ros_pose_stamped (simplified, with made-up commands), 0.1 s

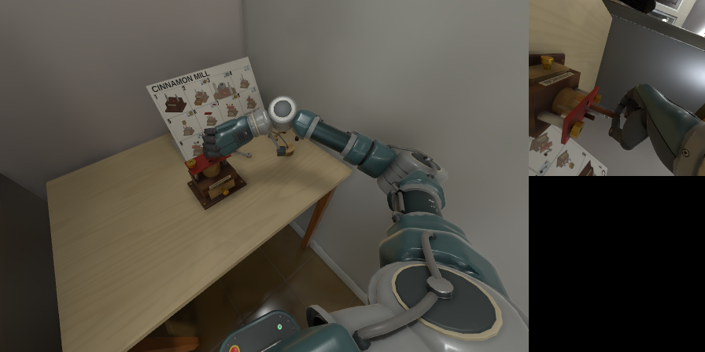R 568 -53 193, 71 60 -36, -64 77 2, 0, tips 18 35 106, 19 56 108, 7 44 67, -10 41 60, -21 40 55. Base. Camera 124 -34 553, 59 -25 -77, -40 -92 0
pose: {position: {x: 0.5683, y: -0.0532, z: 0.1931}, orientation: {x: -0.273, y: 0.778, z: 0.200, w: 0.529}}
gripper: {position: 0.0000}
thumb: {thumb_x: 0.0181, thumb_y: 0.0355, thumb_z: 0.1063}
index: {index_x: 0.0188, index_y: 0.0556, index_z: 0.1080}
middle: {middle_x: 0.0067, middle_y: 0.0441, middle_z: 0.0675}
ring: {ring_x: -0.0103, ring_y: 0.0414, ring_z: 0.0604}
little: {little_x: -0.0212, little_y: 0.0402, little_z: 0.0549}
base: {forward: 0.0000, left: 0.0000, turn_left: 0.000}

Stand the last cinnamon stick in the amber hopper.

pose: {position: {x: 0.5711, y: -0.0402, z: 0.1877}, orientation: {x: -0.245, y: 0.784, z: 0.182, w: 0.540}}
gripper: {position: 0.0001}
thumb: {thumb_x: 0.0185, thumb_y: 0.0380, thumb_z: 0.1052}
index: {index_x: 0.0196, index_y: 0.0527, index_z: 0.1065}
middle: {middle_x: 0.0066, middle_y: 0.0443, middle_z: 0.0673}
ring: {ring_x: -0.0103, ring_y: 0.0414, ring_z: 0.0594}
little: {little_x: -0.0212, little_y: 0.0402, little_z: 0.0539}
base: {forward: -0.0001, left: 0.0001, turn_left: 0.000}
